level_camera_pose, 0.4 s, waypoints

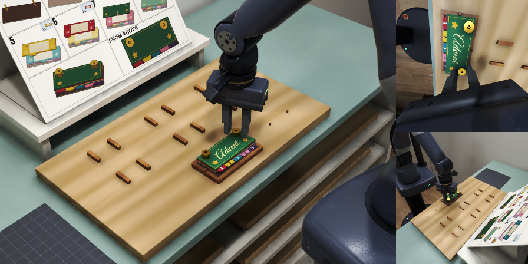R 62 777 942, 0 100 1, -94 0 33, 25. Camera 843, -1 64 77, 100 2 0
R515694486500600501406500533025

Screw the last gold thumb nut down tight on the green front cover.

R515694485500600501413500451025
